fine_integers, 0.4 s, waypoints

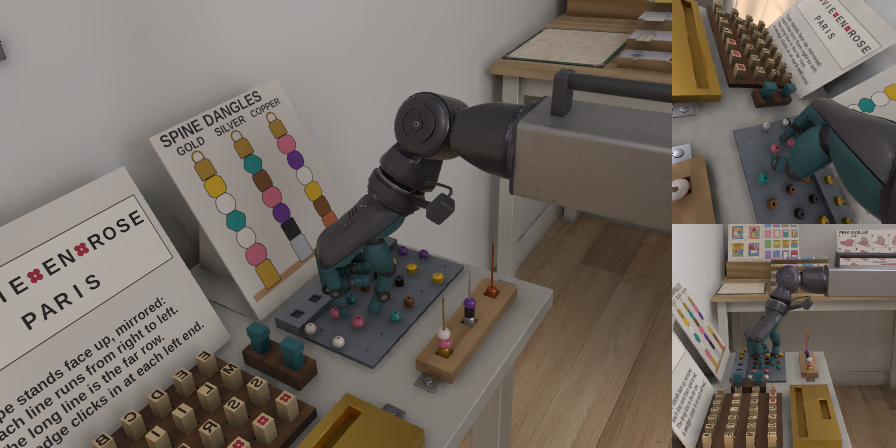R 698 353 835, -7 -2 -100, 46 88 -5, 6, tips 15 30 122, 15 66 123, 6 36 87, -8 32 78, -18 32 71. Base. Camera 186 635 1300, 76 -39 -51, -51 -85 -11
69781,35286,83463,-7365,-29836,536,638,1484,2964,12216,1541,6575,12270,631,3629,8681,-845,3182,7839,-1831,3245,7059,0,0,0

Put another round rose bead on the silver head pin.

69819,35300,82026,-7363,-29838,537,653,1475,2976,12239,1538,6599,12286,628,3677,8635,-845,3175,7792,-1761,3232,7050,3,-7,-3
